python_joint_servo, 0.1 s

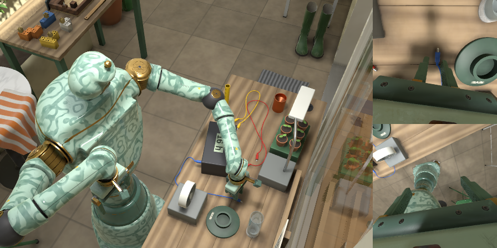R joints 135 52 -97 129 -94 116 -142, 300 -198 405, 0 0 -100, 0 -100 0, 110. L joints 76 29 -95 70 97 -79 65, 557 199 43, 12 0 -99, -5 -100 -1, 27. Torso joints 416. Base. Camera 821 -502 1511, -36 48 -80, 82 57 -2
right.servo_j([2.349, 0.906, -1.694, 2.244, -1.634, 2.026, -2.484])
right.gripper.move(0.110)
left.servo_j([1.323, 0.506, -1.664, 1.230, 1.685, -1.378, 1.142])
left.gripper.move(0.027)
torso.move(0.416)
base.move(0.000, 0.000, 0.000)

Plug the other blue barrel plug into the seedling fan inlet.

left.servo_j([1.325, 0.500, -1.661, 1.217, 1.706, -1.392, 1.133])
